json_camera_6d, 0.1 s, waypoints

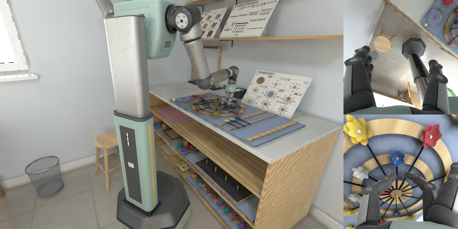R 429 -84 1344, -4 96 28, -52 22 -82, 17, tips 0 -18 145, 23 102 130, 0 17 147, -23 103 129. L -224 -600 1442, 1 92 38, 85 19 -50, 126, tips 0 76 145, 23 -74 147, 0 -74 147, -23 -74 147. Base. Camera 1308, -2 -92 -38
{"right": {"position": [0.429, -0.084, 1.344], "rotation": [0.851, 0.183, -0.492, -0.523, 0.219, -0.824], "gripper": 0.017, "thumb": [0.000, -0.018, 0.145], "index": [0.023, 0.102, 0.130], "middle": [0.000, 0.017, 0.147], "ring": [-0.023, 0.103, 0.129]}, "left": {"position": [-0.224, -0.600, 1.442], "rotation": [0.531, -0.329, 0.781, 0.847, 0.191, -0.496], "gripper": 0.126, "thumb": [0.000, 0.076, 0.145], "index": [0.023, -0.074, 0.147], "middle": [0.000, -0.074, 0.147], "ring": [-0.023, -0.074, 0.147]}, "base": [0.000, 0.000, 0.000]}

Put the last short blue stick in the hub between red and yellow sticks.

{"right": {"position": [0.438, -0.065, 1.282], "rotation": [0.975, -0.092, 0.204, 0.221, 0.255, -0.942], "gripper": 0.018, "thumb": [0.000, -0.018, 0.144], "index": [0.023, 0.102, 0.130], "middle": [0.000, 0.017, 0.146], "ring": [-0.023, 0.102, 0.130]}, "left": {"position": [-0.224, -0.600, 1.442], "rotation": [0.531, -0.331, 0.780, 0.847, 0.191, -0.496], "gripper": 0.126, "thumb": [0.000, 0.076, 0.145], "index": [0.023, -0.074, 0.147], "middle": [0.000, -0.074, 0.147], "ring": [-0.023, -0.074, 0.147]}, "base": [0.000, 0.000, 0.000]}
